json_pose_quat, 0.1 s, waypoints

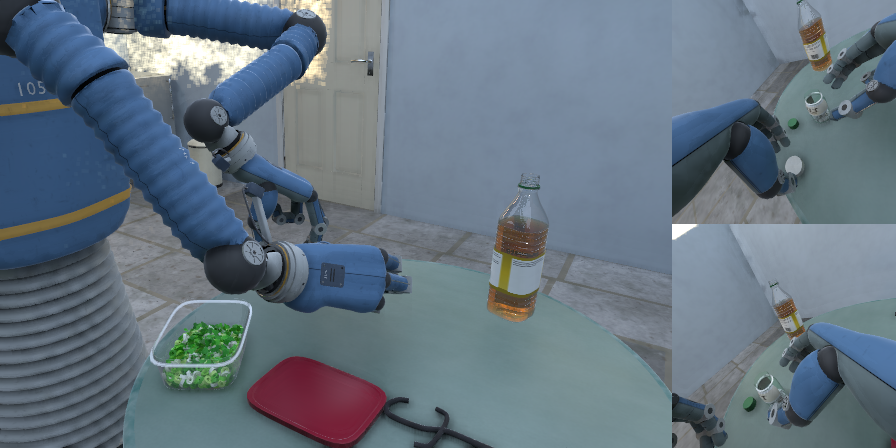R 749 197 802, -35 75 -56, 91 42 0, 89, tips 27 17 198, 42 132 200, 11 132 199, -18 65 107. L 557 246 789, 0 0 -100, -57 -82 0, 60, tips 27 -32 198, 42 -118 200, 11 -118 199, -18 -65 107. Camera 1162 -535 1233, -49 79 -36, 85 53 1
{"right": {"position": [0.749, 0.197, 0.802], "rotation": [0.396, -0.473, -0.745, -0.252], "gripper": 0.089, "thumb": [0.027, 0.017, 0.198], "index": [0.042, 0.132, 0.200], "middle": [0.011, 0.132, 0.199], "ring": [-0.018, 0.065, 0.107]}, "left": {"position": [0.557, 0.246, 0.789], "rotation": [0.001, -0.955, 0.298, 0.000], "gripper": 0.060, "thumb": [0.027, -0.032, 0.198], "index": [0.042, -0.118, 0.200], "middle": [0.011, -0.118, 0.199], "ring": [-0.018, -0.065, 0.107]}}

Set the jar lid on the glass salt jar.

{"right": {"position": [0.747, 0.203, 0.798], "rotation": [0.397, -0.475, -0.743, -0.253], "middle": [0.011, 0.132, 0.200], "ring": [-0.018, 0.064, 0.106]}, "left": {"position": [0.558, 0.246, 0.784], "rotation": [-0.002, -0.955, 0.296, -0.005]}}
